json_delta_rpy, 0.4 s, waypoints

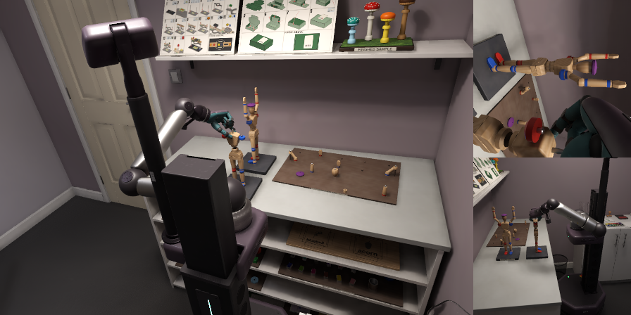R 425 147 291, -1 -71 -70, 100 -1 0, 15, tips 15 25 124, 15 67 125, 6 45 63, -10 42 56, -22 41 51. Base. Camera -644 -398 859, 77 39 -50, 39 -91 -10

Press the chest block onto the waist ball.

{"arm": {"position": {"x": 1.1, "y": -1.5, "z": -8.6}, "rotation": {"roll": 0.0, "pitch": 0.0, "yaw": -0.4}, "grip": 0.00, "thumb": {"thumb_x": 1.2, "thumb_y": 18.0, "thumb_z": -4.8}, "index": {"index_x": 1.9, "index_y": -16.3, "index_z": -4.9}, "middle": {"middle_x": 0.0, "middle_y": -0.4, "middle_z": 0.0}, "ring": {"ring_x": -0.2, "ring_y": 0.3, "ring_z": -0.4}, "little": {"little_x": 0.4, "little_y": 0.0, "little_z": 0.0}}, "base": {"forward": -0.1, "left": 0.1, "turn_left": 0.0}}
